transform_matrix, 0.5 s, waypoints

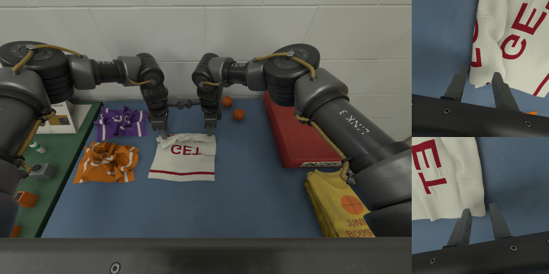R 574 -16 851, -7 0 -100, 100 3 -7, 30. L 560 175 854, -7 0 -100, -100 -3 7, 40. Base. Head 0 54. Camera 123 0 1430, 58 0 -81, 0 -100 0
right matrix: -0.027 0.997 -0.067 0.574 1.000 0.027 -0.003 -0.016 -0.001 -0.067 -0.998 0.851; gripper: 0.030
left matrix: 0.026 -0.997 -0.066 0.560 -1.000 -0.026 -0.001 0.175 -0.001 0.066 -0.998 0.854; gripper: 0.040
base: 0.000 0.000 0.000
head: -0.001 0.949

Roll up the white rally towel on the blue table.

right matrix: -0.027 0.997 -0.067 0.573 1.000 0.026 -0.003 -0.018 -0.001 -0.067 -0.998 0.818
left matrix: 0.027 -0.998 -0.051 0.562 -1.000 -0.027 0.000 0.178 -0.001 0.051 -0.999 0.819; gripper: 0.044
head: -0.002 0.949
